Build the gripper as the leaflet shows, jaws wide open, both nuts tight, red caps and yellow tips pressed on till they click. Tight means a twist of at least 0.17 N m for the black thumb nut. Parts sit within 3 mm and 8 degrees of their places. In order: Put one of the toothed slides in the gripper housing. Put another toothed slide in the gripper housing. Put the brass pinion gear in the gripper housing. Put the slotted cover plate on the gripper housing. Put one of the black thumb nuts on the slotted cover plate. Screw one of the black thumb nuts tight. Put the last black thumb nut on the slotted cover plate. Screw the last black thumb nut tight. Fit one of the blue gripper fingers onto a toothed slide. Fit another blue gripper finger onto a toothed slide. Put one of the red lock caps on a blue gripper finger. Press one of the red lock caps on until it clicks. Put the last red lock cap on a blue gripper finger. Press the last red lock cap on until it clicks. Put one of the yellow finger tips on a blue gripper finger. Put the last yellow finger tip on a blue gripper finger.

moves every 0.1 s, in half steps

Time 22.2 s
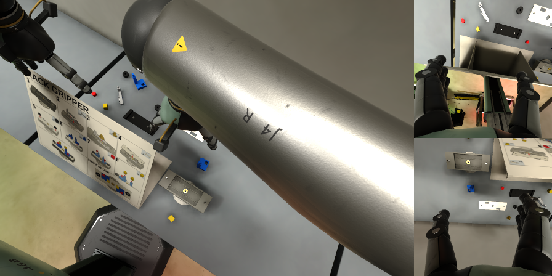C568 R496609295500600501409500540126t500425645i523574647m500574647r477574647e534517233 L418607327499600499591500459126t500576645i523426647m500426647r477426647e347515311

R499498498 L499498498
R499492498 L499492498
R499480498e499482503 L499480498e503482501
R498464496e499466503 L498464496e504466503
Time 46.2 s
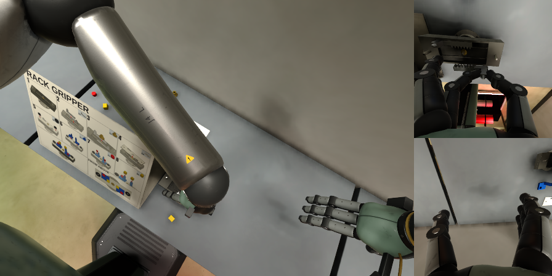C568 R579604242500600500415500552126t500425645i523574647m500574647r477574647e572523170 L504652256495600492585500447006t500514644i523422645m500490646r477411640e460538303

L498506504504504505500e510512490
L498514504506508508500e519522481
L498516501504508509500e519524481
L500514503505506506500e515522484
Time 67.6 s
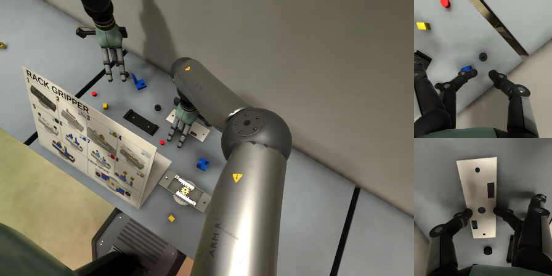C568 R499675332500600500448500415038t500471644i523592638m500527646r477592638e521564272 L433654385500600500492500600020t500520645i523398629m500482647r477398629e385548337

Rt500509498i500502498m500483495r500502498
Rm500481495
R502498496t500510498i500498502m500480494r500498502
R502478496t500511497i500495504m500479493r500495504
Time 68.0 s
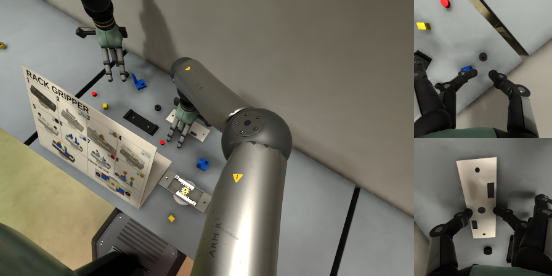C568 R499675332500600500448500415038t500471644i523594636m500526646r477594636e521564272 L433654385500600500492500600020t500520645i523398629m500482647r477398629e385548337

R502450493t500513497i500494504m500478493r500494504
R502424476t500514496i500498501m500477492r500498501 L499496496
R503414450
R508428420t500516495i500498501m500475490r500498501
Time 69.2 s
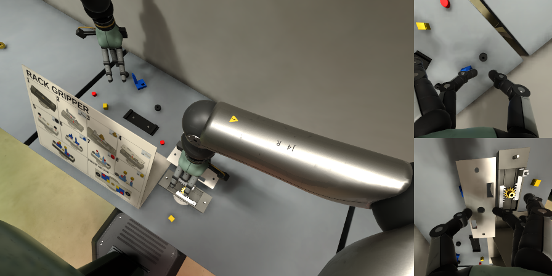C568 R504649281500600501447501415038t500470644i523578644m500526646r477578644e558543246 L433654385500600500491500600020t500520645i523398629m500482647r477398629e384549337

R504516468
R501518487
hold
hold
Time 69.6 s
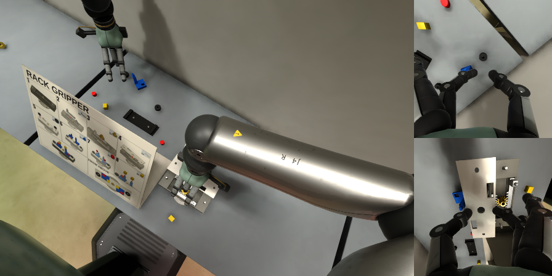C568 R504652277500600500447500415038t500470644i523578645m500526646r477578645e560545245 L433654385500600500492500600020t500520645i523398629m500482647r477398629e384549337

hold
R491500482
R482502469
R476504463
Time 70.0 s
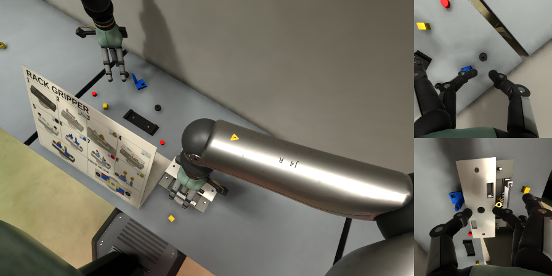C568 R503652274500600500447500415038t500470644i523578645m500526646r477578645e560546245 L433654385500600500492500600020t500520645i523398629m500482647r477398629e384549337

R474502462
R479502468
R485502476
R491500484
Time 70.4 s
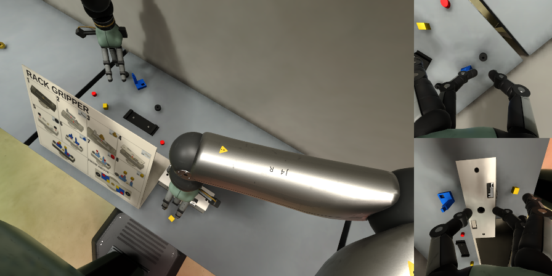C568 R498653268500600500447500415038t500470644i523578645m500526646r477578645e559547247 L433654385500600500492500600020t500520645i523398629m500482647r477398629e384549337

R496500488
hold
R500498497
hold
hold
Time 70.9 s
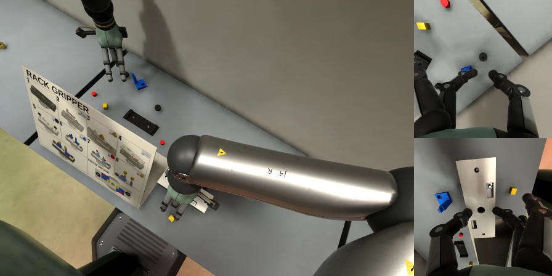C568 R498654267500600500447500415038t500470644i523578645m500526646r477578645e559547247 L433654385500600500492500600020t500520645i523398629m500482647r477398629e384549337

hold
R500500497502500499500
R500504497
R499508498500498497500
R499510498
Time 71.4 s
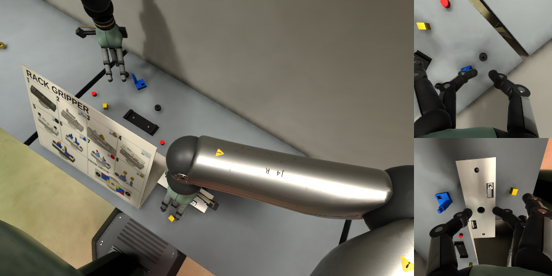C568 R498654267501600500447501415038t500470644i523578645m500526646r477578645e558548248 L433654385500600500492500600020t500520645i523398629m500482647r477398629e384549337

R500510497
R502510496
R502498496
hold
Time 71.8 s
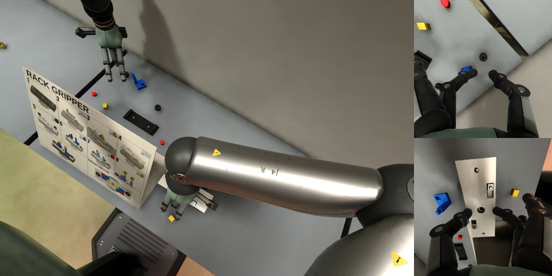C568 R498656267502600500448501415038t500470644i523578645m500526646r477578645e558549248 L433654385500600500492500600020t500520645i523398629m500482647r477398629e384549337

hold
hold
hold
hold
R500496497
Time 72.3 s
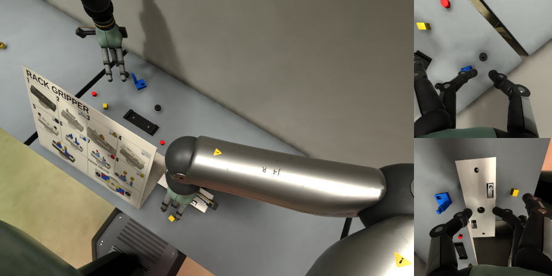C568 R498655267501600500448501415038t500470644i523578645m500526646r477578645e558549248 L433654385500600500492500600020t500520645i523398629m500482647r477398629e384549337

R500494497
R500490497
R500490497
R500492497
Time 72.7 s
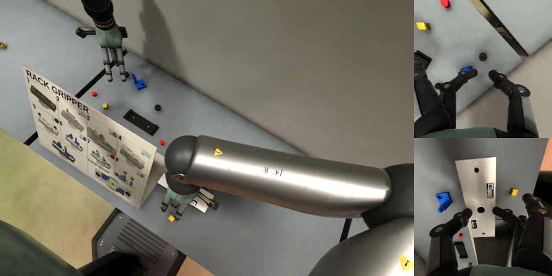C568 R498654267501600500448501415038t500470644i523578645m500526646r477578645e558548248 L433654385500600500492500600020t500520645i523398629m500482647r477398629e384549337

R500494497
hold
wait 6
R499498498
R497498500
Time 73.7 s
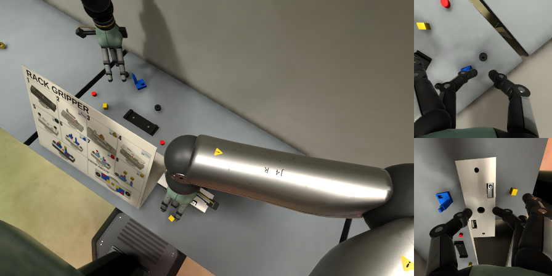C568 R497654267501600500448501415038t500470644i523578645m500526646r477578645e558547248 L433654385500600500492500600020t500520645i523398629m500482647r477398629e384549337

hold
hold
hold
R501500494501502502500
R501504494504502505500
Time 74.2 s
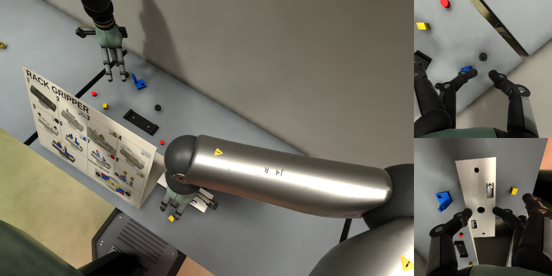C568 R497654267501600501447501415038t500470644i523578645m500526646r477578645e558548248 L433654385500600500492500600020t500520645i523398629m500482647r477398629e384549337

R499508496504502505500
R500508497
R500508497501500502500
R499510498
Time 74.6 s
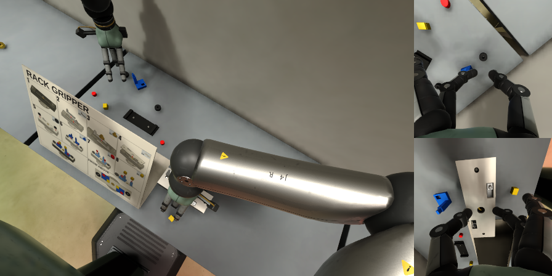C568 R497656267499600502447501415038t500470644i523578645m500526646r477578645e560550246 L433654385500600500492500600020t500520645i523398629m500482647r477398629e384549337

R499496498500500500500
R499490498
hold
hold
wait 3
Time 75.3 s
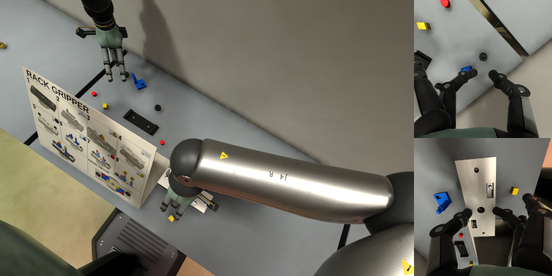C568 R497655267499600502447501415038t500470644i523578645m500526646r477578645e560550246 L433654385500600500492500600020t500520645i523398629m500482647r477398629e384549337

R499500498
R499502498
R499504498
R499504498
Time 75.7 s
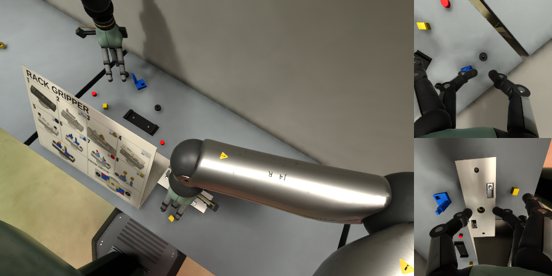C568 R497656267499600502447501415038t500470644i523578645m500526646r477578645e560550246 L433654385500600500492500600020t500520645i523398629m500482647r477398629e384549337

R499504498
hold
R499502498
hold
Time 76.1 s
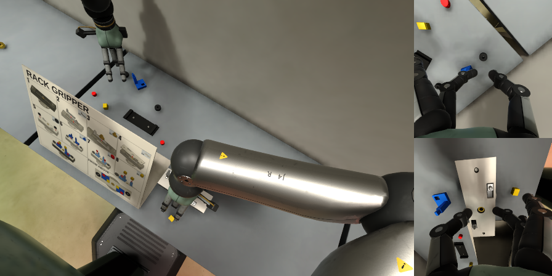C568 R497657267499600502447501415038t500470644i523578645m500526646r477578645e560551246 L433654385500600500492500600020t500520645i523398629m500482647r477398629e384549337

hold
R499500498
R499502498
hold
